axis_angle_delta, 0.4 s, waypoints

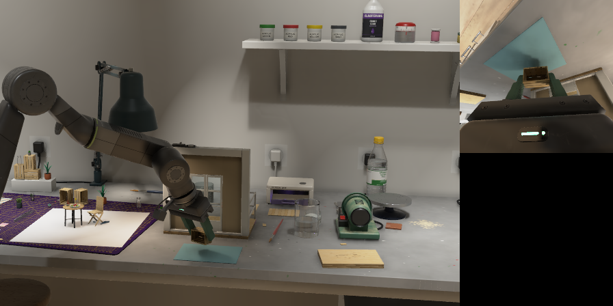R 481 -473 53, 45 -21 -87, 41 91 0, 50. Base. Camera -1122 -943 624, 95 23 -21, 24 -97 1

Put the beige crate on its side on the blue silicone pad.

position: -0.1 -1.0 -1.5; rotation: -0.43 -0.68 -0.59 0.1; gripper: 4.7
base: 0.0 0.0 0.0
